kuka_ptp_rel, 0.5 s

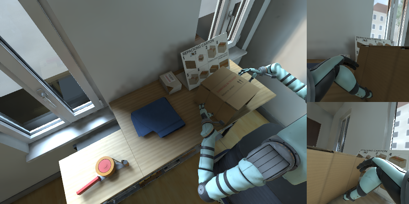R joints 19 42 -4 86 138 -70 -21, 494 -238 113, -1 80 -60, 74 41 53, 70, tips 13 -2 104, 18 81 105, 4 81 105. L joints 3 40 -27 125 15 -29 89, 432 118 88, 34 -78 -53, -93 -20 -30, 70, tips 13 2 104, 18 -80 105, 4 -81 105. Torso joints 249. Base. Camera 106 625 983, 52 -21 -83, -47 -88 -7

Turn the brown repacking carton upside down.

R: PTP_REL {A1 -5.32, A2 -6.15, A3 -2.10, A4 4.63, A5 -8.22, A6 16.27, A7 6.41}
R: GRIP(70.0)
L: PTP_REL {A1 -2.44, A2 -4.85, A3 0.75, A4 -3.99, A5 -8.44, A6 12.09, A7 -5.45}
L: GRIP(69.7)
